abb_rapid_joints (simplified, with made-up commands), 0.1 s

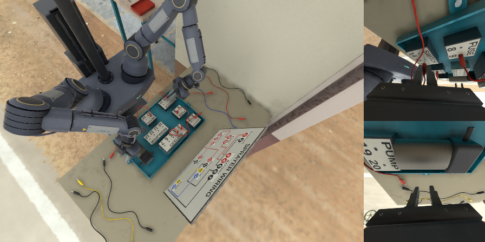R joints 7 36 28 114 -67 74 -33, 415 -225 78, 6 -47 -88, 99 12 0, 26. L joints 24 30 14 113 8 61 -132, 334 158 76, -34 -60 -73, 87 -50 0, 10. Torso joints 470. Base. Camera 689 -186 946, -22 31 -93, 73 68 5
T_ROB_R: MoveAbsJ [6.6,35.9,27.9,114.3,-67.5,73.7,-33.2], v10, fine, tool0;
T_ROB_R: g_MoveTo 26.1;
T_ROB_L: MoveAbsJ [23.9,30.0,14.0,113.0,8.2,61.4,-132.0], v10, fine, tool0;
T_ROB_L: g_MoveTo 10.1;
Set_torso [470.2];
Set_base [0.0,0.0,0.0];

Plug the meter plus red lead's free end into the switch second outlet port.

T_ROB_R: MoveAbsJ [9.0,32.1,27.7,124.8,-70.7,68.9,-29.3], v500, fine, tool0;
T_ROB_L: MoveAbsJ [24.0,30.7,13.9,113.0,8.0,60.7,-132.2], v30, fine, tool0;
T_ROB_L: g_MoveTo 0.1;
